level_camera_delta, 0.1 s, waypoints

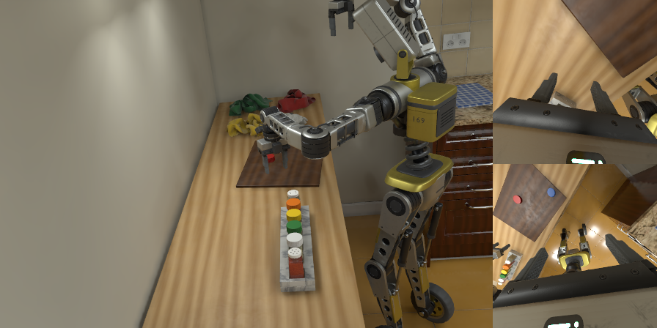R 343 456 2044, 0 100 0, 73 0 69, 110. L 5 841 1615, 0 100 -2, 94 1 35, 64. Base. Camera 974, -6 45 89, 99 13 0

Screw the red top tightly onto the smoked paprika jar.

R501500500500500500500 L490513559501476500500 B500500500
